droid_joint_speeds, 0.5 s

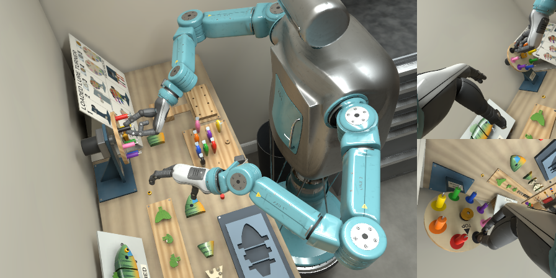R joints 84 35 -81 110 27 -55 -66, 615 -66 259, 100 0 1, 1 70 -71, 2, tips 16 34 124, 16 57 125, 7 45 63. L joints 82 67 -73 124 47 -39 44, 535 186 264, 45 -25 -86, -74 43 -51, 96, tips 15 12 123, 21 -106 124, 4 -106 125. Torso joints 332. Base. Camera 550 783 1182, -13 -61 -78, -95 29 -8

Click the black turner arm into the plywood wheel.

[0.02, -0.01, -0.01, -0.05, 0.02, 0.04, -0.02, 1.00, 0.004, 0.026, -0.014, 0.006, -0.024, -0.016, 0.000, 0.000, 0.000, 0.00, 0.00, 0.00, 0.00, 0.00, 0.00, 0.00, 0.00, 0.000, 0.000, 0.000, 0.000, 0.000, 0.000, 0.000, 0.000, 0.000, 0.000, 0.000, 0.000, 0.000]
